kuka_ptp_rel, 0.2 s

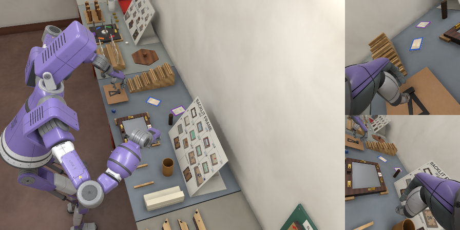R joints 55 67 -28 121 79 -62 -5, 460 -216 183, 7 7 -100, 70 71 9, 5, tips 15 32 125, 16 61 125, 6 43 74, -10 40 66. L joints 87 88 -91 120 46 -42 53, 410 360 60, -9 0 -100, -100 -1 9, 26, tips 15 -26 124, 21 -67 125, 4 -68 125, -13 -68 121. Torso joints 443. Base. Camera 218 -1109 1388, 24 64 -73, 95 -31 4

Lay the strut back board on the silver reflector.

R: PTP_REL {A1 0.07, A2 -0.09, A3 -0.05, A4 -0.04, A5 -0.05, A6 -0.07, A7 0.02}
R: GRIP(4.4)
L: PTP_REL {A1 -0.05, A2 -0.03, A3 -0.01, A4 -0.24, A5 0.11, A6 0.18, A7 -0.17}
L: GRIP(26.5)
